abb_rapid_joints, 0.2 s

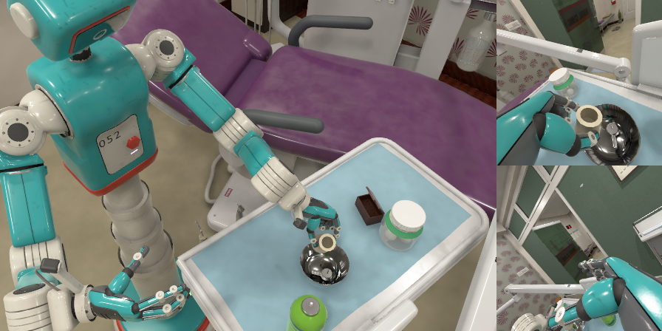R joints 42 23 10 95 90 -68 50, 416 -138 1168, 1 100 9, 100 -2 4, 63, tips 10 -8 81, 14 69 82, 3 70 83, -8 70 80, -19 69 68. L joints 52 15 -31 81 -2 -92 92, 485 147 976, 39 -20 -90, -46 -89 0, 16, tips 10 -12 82, 10 -48 83, 4 -29 42, -7 -27 38, -14 -27 34. Torso joints 402. Camera 661 -236 1650, -45 47 -76, 72 70 0
T_ROB_R: MoveAbsJ [41.8,22.9,10.4,95.4,89.5,-67.6,49.8], vmax, fine, tool0;
T_ROB_R: g_MoveTo 63.4;
T_ROB_R: Set_thumb [9.8,-7.6,81.3];
T_ROB_R: Set_index [13.9,69.4,82.1];
T_ROB_R: Set_middle [2.6,69.8,82.7];
T_ROB_R: Set_ring [-8.3,70.1,80.3];
T_ROB_R: Set_little [-18.6,68.6,67.6];
T_ROB_L: MoveAbsJ [52.0,15.0,-31.5,81.2,-1.8,-91.6,92.3], vmax, fine, tool0;
T_ROB_L: g_MoveTo 16.1;
T_ROB_L: Set_thumb [10.3,-12.3,81.9];
T_ROB_L: Set_index [10.1,-47.7,82.7];
T_ROB_L: Set_middle [4.3,-28.8,41.6];
T_ROB_L: Set_ring [-6.9,-27.5,37.6];
T_ROB_L: Set_little [-13.9,-26.8,34.0];
Set_torso [401.6];

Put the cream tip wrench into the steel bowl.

T_ROB_R: MoveAbsJ [41.7,23.0,10.5,95.5,89.6,-67.6,49.9], vmax, fine, tool0;
T_ROB_L: MoveAbsJ [55.0,12.4,-32.8,75.1,-2.0,-90.5,90.9], vmax, fine, tool0;
T_ROB_L: g_MoveTo 1.5;
T_ROB_L: Set_thumb [11.0,-27.9,78.3];
T_ROB_L: Set_index [12.0,-32.5,78.6];
T_ROB_L: Set_middle [4.3,-28.8,41.5];
T_ROB_L: Set_ring [-7.0,-27.6,37.6];
T_ROB_L: Set_little [-13.6,-26.9,33.9];
